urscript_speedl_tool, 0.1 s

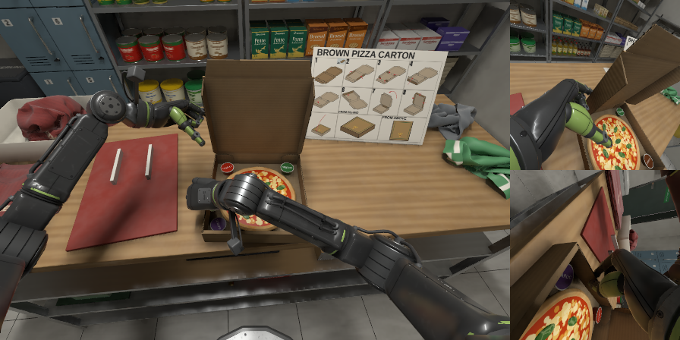R -125 535 357, -1 82 57, -100 0 -1, 0, tips 15 43 123, 16 54 125, 7 45 63, -10 43 56, -22 42 51. L -122 388 482, 82 54 -18, -14 -11 -98, 70, tips 15 12 123, 16 -102 125, 6 -44 74, -10 -40 66, -22 -39 59. Base. Head 0 49. Camera 576, 0 75 66, 100 0 0

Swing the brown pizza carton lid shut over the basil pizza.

speedl(in_tool([0.000, 0.000, 0.000, 0.00, 0.00, 0.00]), a=5) # right
rq_move(255) # right
set_thumb([0.000, 0.000, 0.000]) # right
set_index([0.000, 0.000, 0.000]) # right
set_middle([0.000, 0.000, 0.000]) # right
set_ring([0.000, 0.000, 0.000]) # right
set_little([0.000, 0.000, 0.000]) # right
speedl(in_tool([0.049, 0.117, -0.027, -0.03, -0.46, 0.46]), a=5) # left
rq_move(72) # left
set_thumb([0.000, 0.000, 0.000]) # left
set_index([0.000, 0.000, 0.000]) # left
set_middle([0.000, 0.000, 0.000]) # left
set_ring([0.000, 0.000, 0.000]) # left
set_little([0.000, 0.000, 0.000]) # left
set_base([0.000, 0.000, 0.00])
set_head([0.00, 0.00])
